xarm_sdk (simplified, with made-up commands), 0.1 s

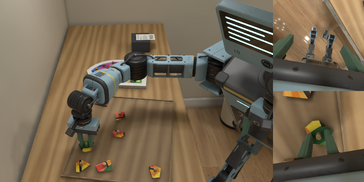R 609 -446 31, 0 0 -100, 63 -78 0, 27. L 350 107 289, 0 0 -100, 0 -100 0, 110. Base. Camera 1004 322 915, -52 -61 -60, -76 66 -1
right.set_servo_cartesian([609.5, -446.2, 31.4, 179.9, -0.2, 38.8])
right.set_gripper_position(209)
left.set_servo_cartesian([349.7, 107.0, 289.3, 179.9, 0.0, 0.0])
left.set_gripper_position(850)
base.move(0.0, 0.0, 0.0)

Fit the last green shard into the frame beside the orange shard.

right.set_servo_cartesian([609.6, -446.1, 31.3, 179.9, -0.2, 38.8])
right.set_gripper_position(46)
